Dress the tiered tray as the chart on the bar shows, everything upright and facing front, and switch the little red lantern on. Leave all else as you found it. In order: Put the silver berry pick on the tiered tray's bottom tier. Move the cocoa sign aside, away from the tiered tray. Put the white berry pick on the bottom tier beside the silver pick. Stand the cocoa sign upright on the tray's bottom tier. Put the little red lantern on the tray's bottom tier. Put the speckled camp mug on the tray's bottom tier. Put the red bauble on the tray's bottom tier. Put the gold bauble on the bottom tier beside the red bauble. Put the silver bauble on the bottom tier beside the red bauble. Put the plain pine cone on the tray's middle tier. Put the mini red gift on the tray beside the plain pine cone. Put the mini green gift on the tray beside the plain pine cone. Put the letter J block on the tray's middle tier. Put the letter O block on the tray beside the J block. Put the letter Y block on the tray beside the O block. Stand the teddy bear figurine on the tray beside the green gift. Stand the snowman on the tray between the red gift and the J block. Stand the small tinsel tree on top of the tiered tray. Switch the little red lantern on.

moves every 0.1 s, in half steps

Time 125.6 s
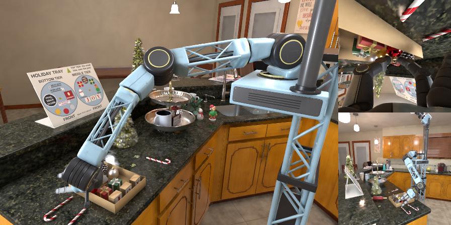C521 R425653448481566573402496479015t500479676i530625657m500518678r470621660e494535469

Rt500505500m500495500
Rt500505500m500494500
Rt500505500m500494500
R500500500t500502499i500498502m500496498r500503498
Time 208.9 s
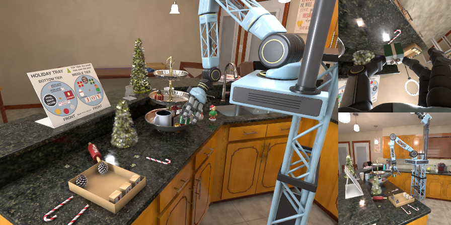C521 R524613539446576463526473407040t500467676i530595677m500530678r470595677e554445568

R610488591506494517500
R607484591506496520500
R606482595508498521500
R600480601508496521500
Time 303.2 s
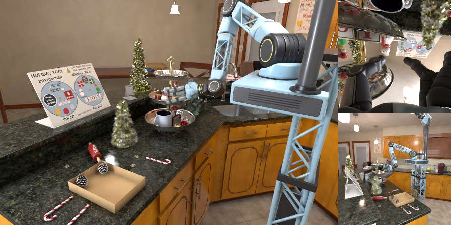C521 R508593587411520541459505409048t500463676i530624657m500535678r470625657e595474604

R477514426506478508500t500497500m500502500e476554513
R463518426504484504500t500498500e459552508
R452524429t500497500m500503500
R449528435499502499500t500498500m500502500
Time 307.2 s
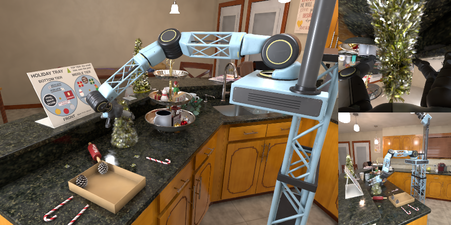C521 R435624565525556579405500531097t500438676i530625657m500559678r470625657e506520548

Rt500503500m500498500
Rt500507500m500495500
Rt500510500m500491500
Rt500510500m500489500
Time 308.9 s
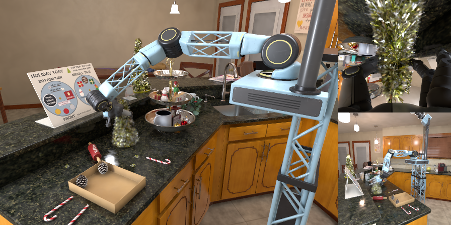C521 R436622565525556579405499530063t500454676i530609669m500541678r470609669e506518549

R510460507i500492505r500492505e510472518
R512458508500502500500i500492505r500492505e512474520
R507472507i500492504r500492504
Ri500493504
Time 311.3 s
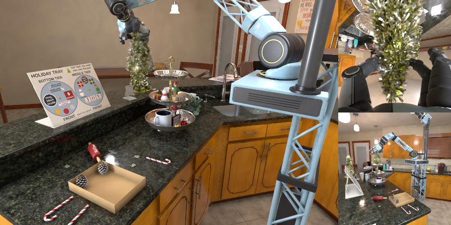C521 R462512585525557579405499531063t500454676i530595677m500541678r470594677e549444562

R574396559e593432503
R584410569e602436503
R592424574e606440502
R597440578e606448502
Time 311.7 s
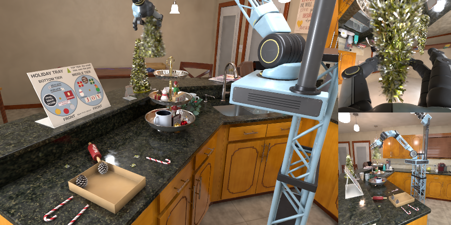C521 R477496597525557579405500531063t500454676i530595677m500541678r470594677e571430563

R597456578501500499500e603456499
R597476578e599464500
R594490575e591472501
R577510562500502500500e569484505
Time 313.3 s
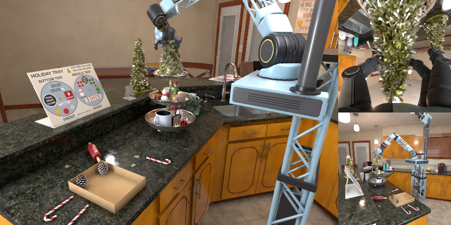C521 R504526620526556579405500532063t500454676i530595677m500541678r470594677e590434576

R500538500
R499524499
R500510500499498501500
hold
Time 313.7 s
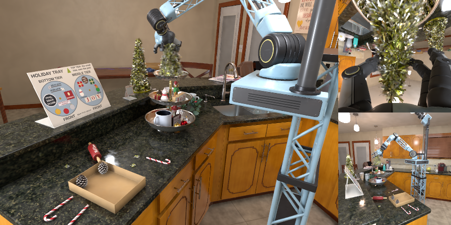C521 R504531620525556579405500531063t500454676i530595677m500541678r470594677e588436577

hold
hold
R499502499
hold
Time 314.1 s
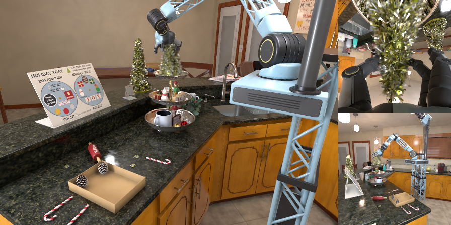C521 R504531620525557579405500531063t500454676i530595677m500541678r470594677e588436578

R500504500
R500506500
R500506500
R500506500
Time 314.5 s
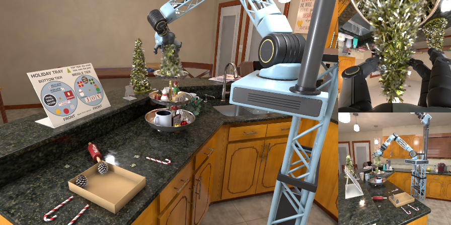C521 R504532620525557579405500531063t500454676i530595677m500541678r470594677e588437578

hold
R501504499
R500506500
R500506500
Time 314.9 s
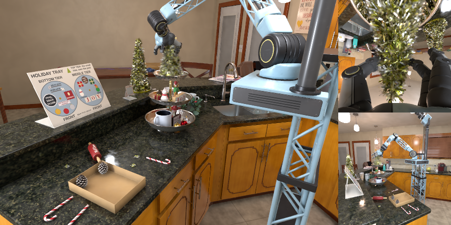C521 R504533620525557579405500531063t500454676i530595677m500541678r470594677e588437578

R500506500
R500500500
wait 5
Rt500505499m500492499
Rt500501500m500499500
Rt500499500m500501500
hold
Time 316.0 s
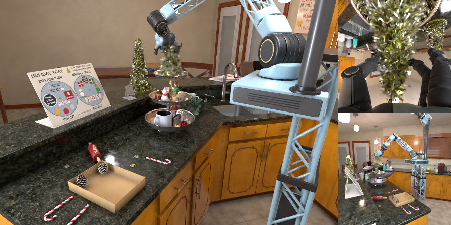C521 R504533620525557579405500531067t500452676i530595677m500543678r470594677e588437578

Rt500499500m500501500
Rt500499500
Rt500495500i500502499m500505500r500502499
Rt500490500i500516492m500511500r500516491
Ri500520488m500510500r500517491
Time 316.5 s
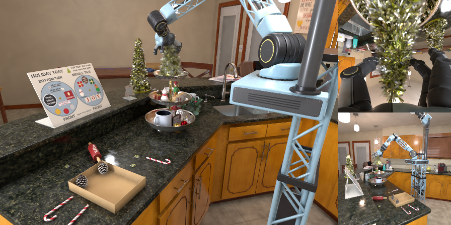C521 R504533620525557579405500531072t500450676i530596676m500545678r470595676e588437578

Rt500496500i500520487m500505500r500516490
Ri500515488r500516489
Rt500502500i500511491r500513490
Rr500509492
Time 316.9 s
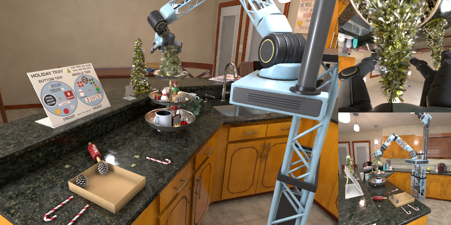C521 R504533620525557579405500531085t500444676i530621660m500553678r470621660e588437578

hold
Ri500502499r500505496
Rr500505496
hold
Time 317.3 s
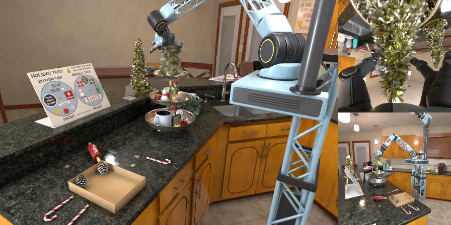C521 R504533620525557579405500531084t500445676i530625657m500553678r470621660e588437578

hold
R494490486
R488480472
R480476454500496500500
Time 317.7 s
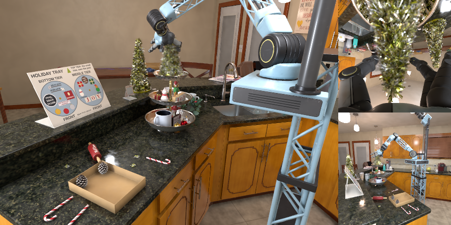C521 R503531617525557579405500531084t500445676i530625657m500553678r470624657e587436577

R481484438501492499500
R489502418503484497500e488486480
R496524402503476494500t500502500m500498500e487490485
R504546394504468493500t500503500m500496500e478496488
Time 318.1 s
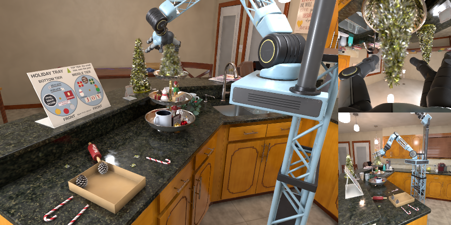C521 R500531601517555582402501520083t500446676i530625657m500552678r470625657e584433573

R507566394505466491500t500506500i500497503m500491500r500497502e466506492
R509584404508466491500t500501500i500500499m500499500r500500499e451524503
R508598419510466490500i500501499m500502500r500501499e432542510
R506610439513466493500i500502498e418562519
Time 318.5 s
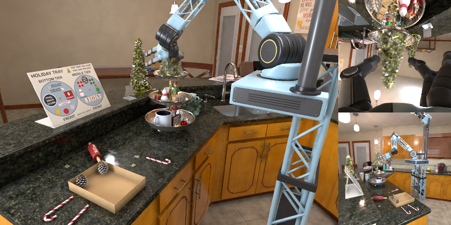C521 R502547582499549587400507495076t500449676i530624658m500549678r470624657e574437573

R503618456515466493500e407580522
R499618475518466495500e407594522
R497614492520466500500e414600521
R497606511521464504500e433600524
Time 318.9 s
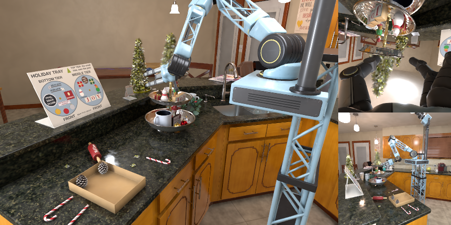C521 R501571576479538590405512472079t500448676i530625657m500550678r470625657e555456577

R501596528523462505500e448592525
R504578540520460508500e462566514
R508562544517458508500
R514546546513458510500
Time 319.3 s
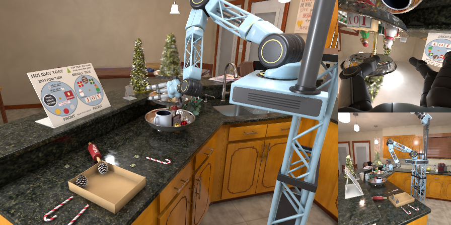C521 R501586582456525586413513452079t500448676i530625657m500550678r470625657e546471581

R522536546509458508500
R529528545506458508500
R539518537504460507500e542508531
R549512533502460507500
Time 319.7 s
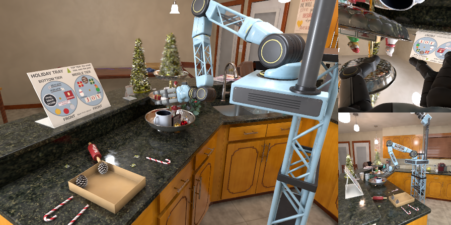C521 R506593590429516568433511427079t500448676i530625657m500551678r470625657e551475586

R563506527499460504500
R577502521497460503500
R591502515497462503500
R605506512494464503500e563506538
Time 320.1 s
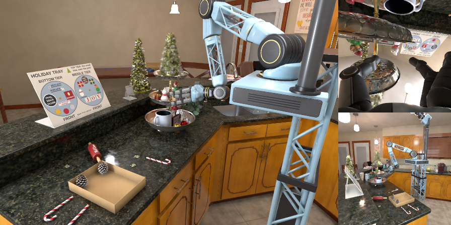C521 R520595593412515545455507411079t500448676i530625657m500551678r470625657e561475592

R612512513493466502500e567514539
R615520516493466499500
R608532517493466499500e567530539
R591540523491468497500e589528543
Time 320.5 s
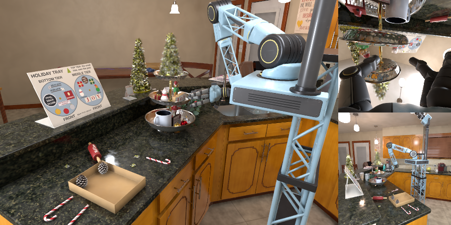C521 R542599594404517522478502402079t500448676i530625657m500551678r470625657e574479600

R573550531491470497500e592526540
R553558540493468496500e557534530
R529564545493466493500
R500568550493466493500
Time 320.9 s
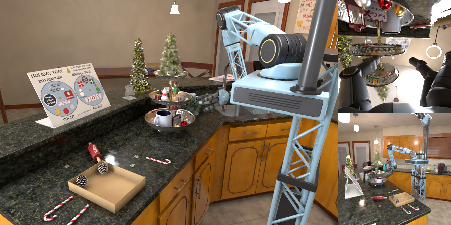C521 R554610601402520498501495400079t500448676i530625657m500551678r470625657e586487606

R480570553494466494500
R465566555496466496500
R446558554498466496500
R425548553500470497500
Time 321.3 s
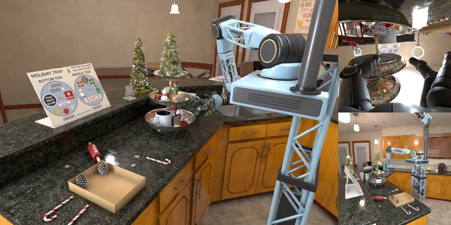C521 R547624611406522473526491404079t500448676i530625657m500551678r470625657e580501608

R419534547504474498500
R430520536506482500500
R451510522506490500500
R476502510
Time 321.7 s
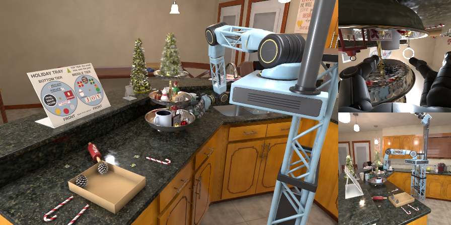C521 R534629618412522459540493409079t500448676i530625657m500551678r470625657e573508606

hold
R500500500
R500500500500500500500
hold
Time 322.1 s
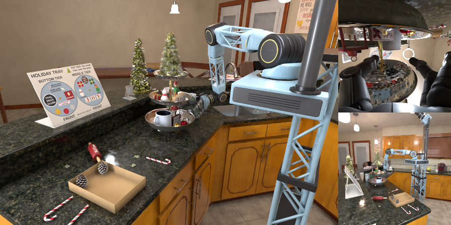C521 R532630619412523459541493409079t500448676i530625657m500551678r470625657e572508606

hold
R481502515503492500500
R461506526506484503500
R448510528510486501500
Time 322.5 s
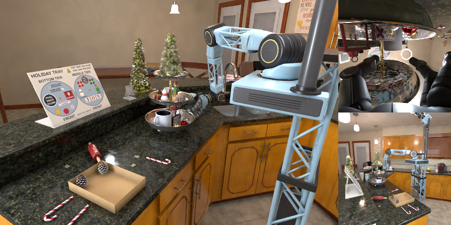C521 R530630620413523456544495411079t500448676i530625657m500551678r470625657e571511605

R455512521510494498500
R473510513508500497500
R492512506
R503508506
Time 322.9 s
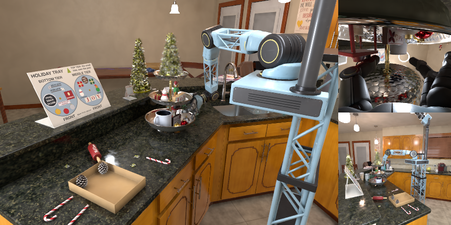C521 R523632624416526453549499413079t500448676i530625657m500551678r470625657e568513604

R506504506500500500500
R506500506
R504502504t500499500
R504500507
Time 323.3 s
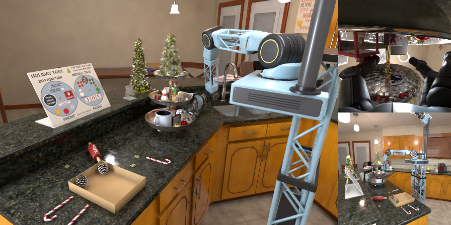C521 R523633626416526453549500413079t500448676i530625657m500551678r470625657e568514605

R506500506
R504500507
R503502506
hold
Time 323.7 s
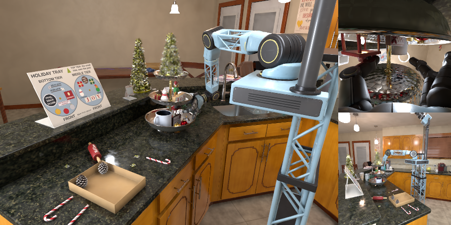C521 R524633627416526453549500413079t500448676i530625657m500551678r470625657e569514605

R501500501
Rt500499501
hold
hold
R501496499
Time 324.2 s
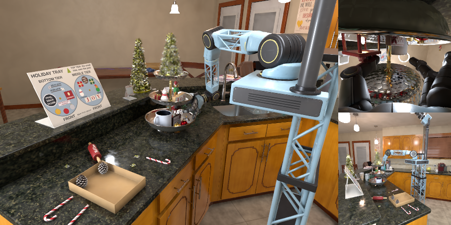C521 R525633627416526453549500413079t500448676i530625657m500551678r470625657e569514605

R504490496
R521484492496500502500
R541480495493500502500t500500499
R560482507
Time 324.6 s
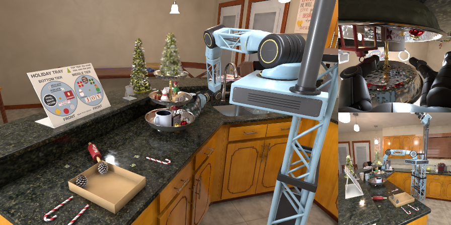C521 R530630626416525453548498413080t500447676i530625657m500551678r470625657e571512606

R564484522497500500500t500498499m500502500
R550490526497500500500t500498500
R533494523
R522496518t500497500m500503500
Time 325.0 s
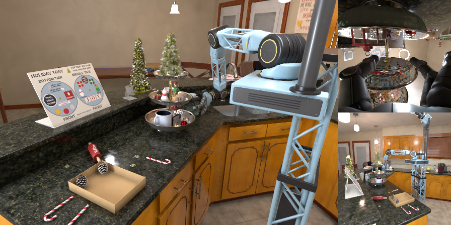C521 R540628631415524452548496412083t500446676i530625657m500552678r470625657e577512608

R517496517t500499500m500502500
R517496517t500495500m500505500
R517496517t500498500m500501500
R516496515t500495500m500504500
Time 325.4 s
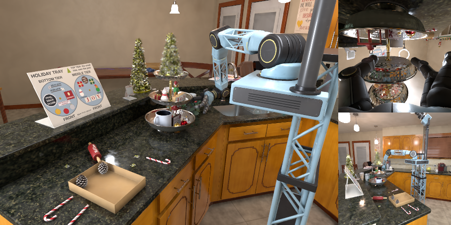C521 R543627634416524452548496413089t500443676i530625657m500555678r470625657e580513609

R515494517t500498500m500501500
R515494517503500500500t500495500m500505500
R516496518t500499500m500502500
R517496517t500496500m500505500
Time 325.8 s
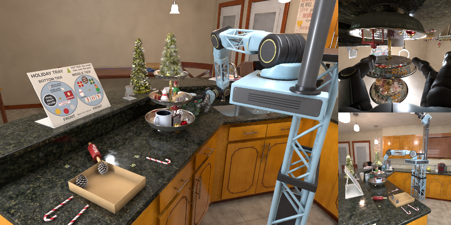C521 R547626638416525452549497413096t500439676i530625657m500559678r470625657e582514610

R517496517t500499500m500501500e528500508
R517494517t500495500m500504500
R516494518t500498500m500501500
R516494518t500495500m500504500
